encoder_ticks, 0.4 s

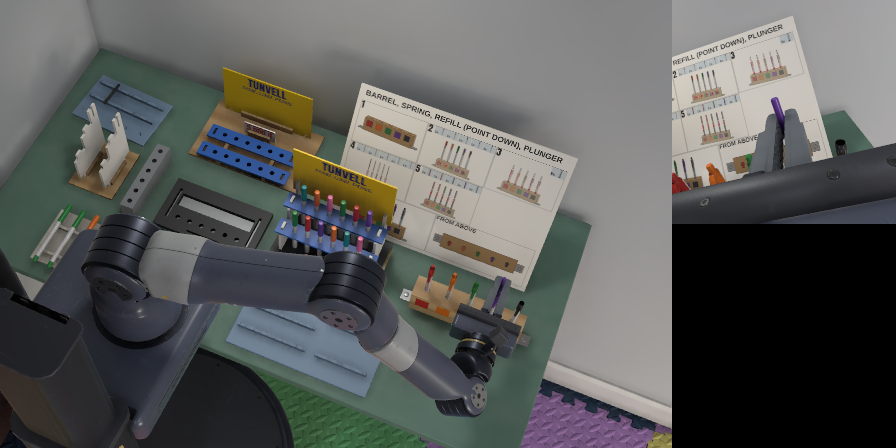R joints 82 80 56 95 85 43, 363 -554 170, 100 2 0, 2 -100 0, 6. Torso joints 572. Base. Camera -488 -543 1689, 48 17 -86, 41 -91 4
2979,2963,2689,3129,3015,2535,6,572,0,0,2048

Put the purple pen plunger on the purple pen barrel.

2980,2973,2680,3129,3015,2534,0,572,0,0,2048
